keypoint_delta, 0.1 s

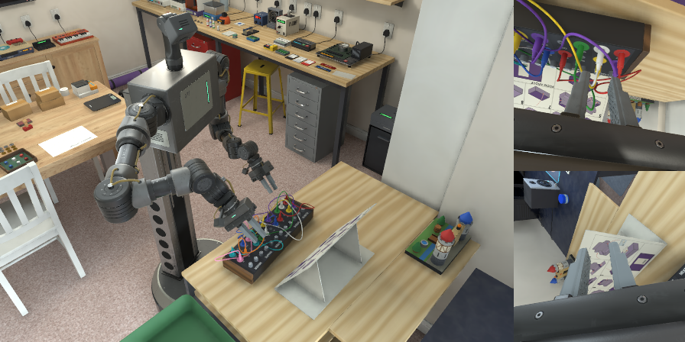R -12 931 853, 64 71 -29, -75 66 -3, 25. L 51 1183 1371, 52 71 -48, 67 0 74, 24. Base. Camera 2115, -1 62 79, 100 2 0

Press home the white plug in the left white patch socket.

R500500500 L500500500501500500501500500 B500500500
